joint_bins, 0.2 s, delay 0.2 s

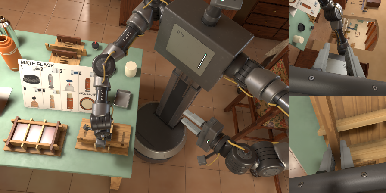R joints 73 -1 -108 48 -66 -2 14, 580 -74 78, 0 0 -100, -80 -61 0, 12. L joints -43 116 42 119 7 48 -2, 430 195 598, -9 -97 -24, -15 -23 96, 32. Torso joints 896. Camera 836 235 1286, -45 -24 -86, -67 73 14

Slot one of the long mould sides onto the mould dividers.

127 127 127 126 129 128 127 0 128 128 128 128 128 128 128 73 128
